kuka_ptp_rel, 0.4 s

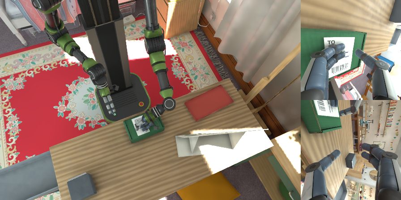R joints -22 -28 118 -13 -63 25, 449 -147 1037, 94 0 -35, 35 0 94, 50, tips 0 -34 145, 12 33 147, -12 33 147. L joints -8 20 53 78 -75 72, 579 -31 952, 9 -57 -82, -1 -82 57, 23, tips 0 19 146, 12 -23 148, -12 -21 147. Torso joints 815. Base. Camera 961 -149 2198, -38 18 -91, 40 92 1

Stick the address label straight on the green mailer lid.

R: PTP_REL {A1 0.04, A2 0.07, A3 -0.06, A4 0.03, A5 -0.02, A6 -0.05}
R: GRIP(50.2)
L: PTP_REL {A1 -0.40, A2 -4.12, A3 5.68, A4 -0.33, A5 0.05, A6 1.69}
L: GRIP(29.5)
L: SET_index({index_x 0.0, index_y 4.7, index_z -1.0})
L: SET_middle({middle_x 0.0, middle_y 1.7, middle_z 0.0})
